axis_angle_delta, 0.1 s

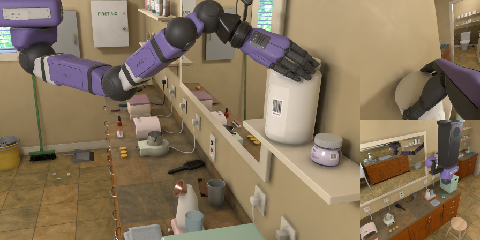R -485 -649 755, 21 -79 -58, -96 -27 2, 93, tips 16 -14 121, 22 103 119, 4 100 123, -13 101 121, -28 94 102. Base. Camera -1255 -186 925, 91 -21 -35, -23 -97 0

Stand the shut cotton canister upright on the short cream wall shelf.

position: 0.0 -0.1 -0.2; rotation: 0.58 -0.81 -0.03 0.5; gripper: 8.5; thumb: -0.3 3.5 0.2; index: -0.3 -2.5 0.4; middle: 0.2 -1.1 0.0; ring: 0.0 -0.6 0.2; little: 0.0 0.0 0.0
base: 0.0 0.0 0.0
